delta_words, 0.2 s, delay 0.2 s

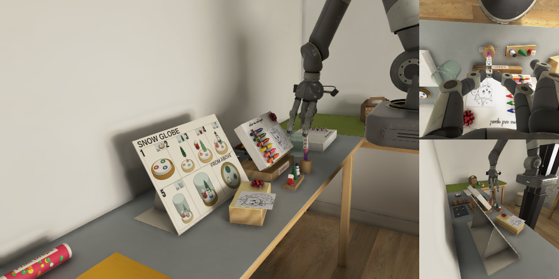R 365 318 1274, -7 100 5, -58 0 -81, 10, tips 0 -18 175, 30 94 176, 0 15 177, -30 94 177. Camera 518, -2 27 96, 100 6 0

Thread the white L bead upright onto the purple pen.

R right 1 down 15 close 10t500508497i500500500m500488495r500500500
